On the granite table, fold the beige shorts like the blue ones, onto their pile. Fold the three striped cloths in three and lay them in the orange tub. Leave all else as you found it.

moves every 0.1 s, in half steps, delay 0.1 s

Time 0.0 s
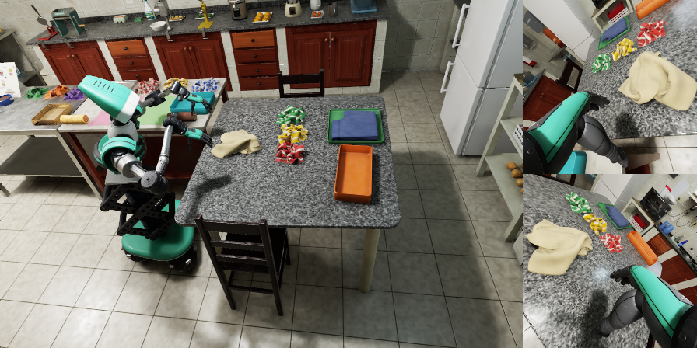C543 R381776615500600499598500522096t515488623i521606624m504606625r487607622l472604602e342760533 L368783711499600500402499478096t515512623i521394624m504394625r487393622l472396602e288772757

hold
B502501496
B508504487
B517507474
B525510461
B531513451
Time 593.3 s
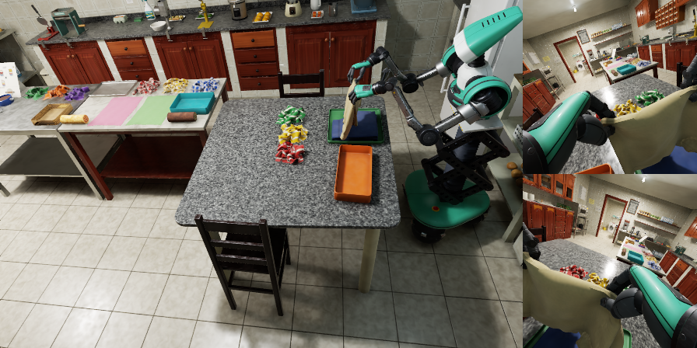C543 R604754702464587468407466513001t519539624i521556626m504554624r487550622l473550610e697785732 L597754655474587542593534486001t510460623i523446626m505441627r487450623l473450609e678784599

hold
hold
hold
R492502506 L490502505
R486502510e498490516 L482502508e492488493
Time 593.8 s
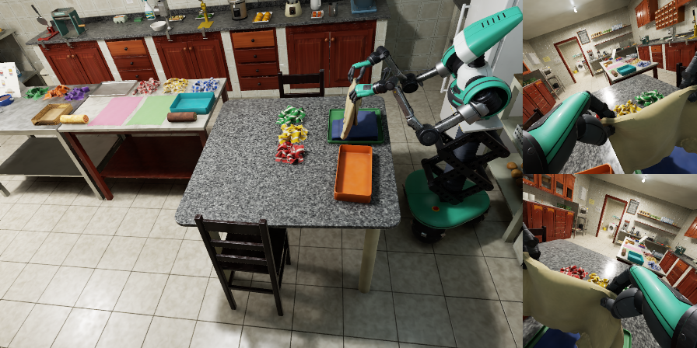C543 R604753702464587467407466513001t519539624i521556626m504554624r487550622l473550610e697784732 L597753655474587542593534486001t510460623i523446626m505441627r487450623l473450609e678783600

R477502517e499482527 L475500517e486478485
R469502521500502500500e496482522 L467502520500502500500e485472484
R464502523 L462502523e483468490
R464504523 L460502522e485472501
R465502521499502502500 L462502523e487476512
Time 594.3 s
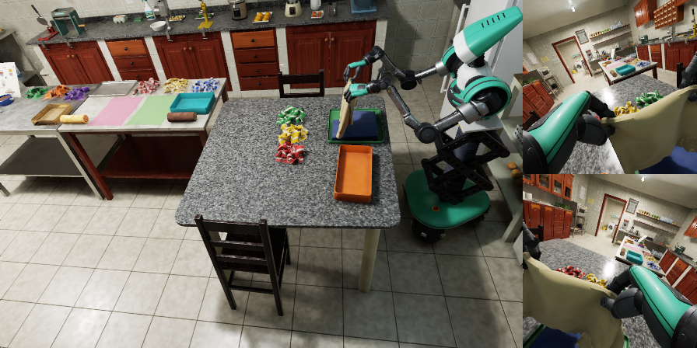C543 R597754706464587468407466514001t519539624i521556626m504554624r487550622l473550610e696780735 L590754660475587542593534485001t510460623i523446626m505441627r487450623l473450609e674777597

R467502522 L463502525502502501500e487474512
R467502522 L464500523e486468504
R465502521500502500500 L462500523499502502500e485464499
R465502521 L463502521e485462501
R465502521500502500500 L462502523e485460505
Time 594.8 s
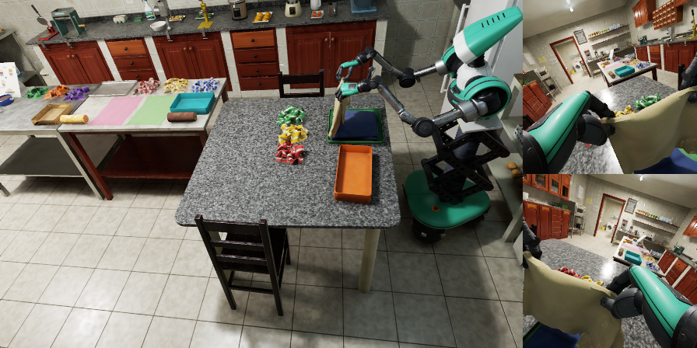C543 R588755712463587468407466515001t519539624i521556626m504554624r487550622l473550610e693775735 L580755666475587542593534484001t510460623i523446626m505441627r487450623l473450609e670769599

R466502524 L462502523502502501500e488460511
R467502522499502502500 L462502523e490462522
R467502522 L462500523
R467502520502502501500 L465500521
R472502518 L470502519
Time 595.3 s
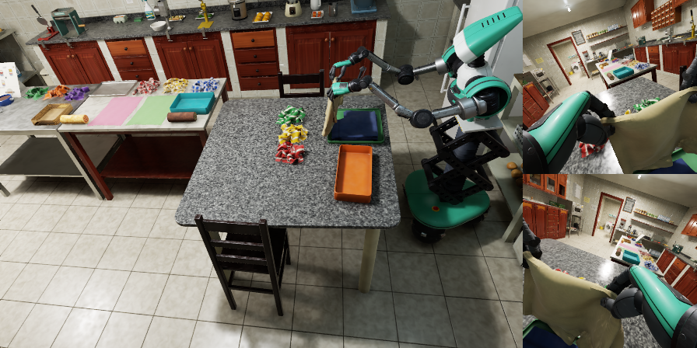C543 R578756718462587468407466516001t519539624i521556626m504554624r487550622l473550610e690769734 L570756671476587543593534483001t510460623i523446626m505441627r487450623l473450609e667759604

R481500512500502500500e494480504 L478502513
R491498507e497490508 L491498507
Re501498504
L502498501500502500500
hold
